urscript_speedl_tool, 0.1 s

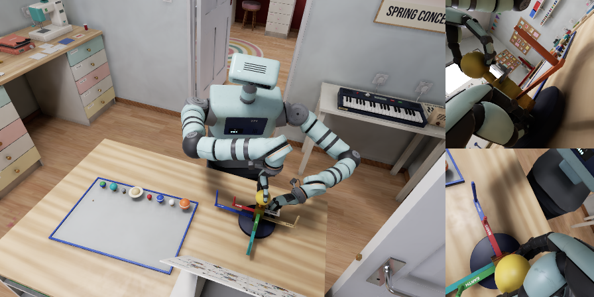R 188 732 578, 2 81 -58, -1 58 81, 57, tips 13 4 105, 20 74 105, 5 74 105. L 235 861 599, -49 83 -25, 75 55 37, 0, tips 13 -39 100, 22 -42 105, 4 -41 103. Base. Camera 888, 4 67 74, 100 -7 0

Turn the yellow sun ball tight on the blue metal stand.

speedl(in_tool([0.005, 0.002, 0.001, 0.00, -1.02, -1.50]), a=5) # right
rq_move(73) # right
set_thumb([0.000, 0.000, 0.000]) # right
set_index([0.000, 0.000, 0.000]) # right
set_middle([0.000, 0.000, 0.000]) # right
speedl(in_tool([0.000, 0.000, 0.000, 0.00, 0.00, 0.00]), a=5) # left
rq_move(255) # left
set_thumb([0.000, 0.000, 0.000]) # left
set_index([0.000, 0.000, 0.000]) # left
set_middle([0.000, 0.000, 0.000]) # left
set_base([0.000, 0.000, 0.00])
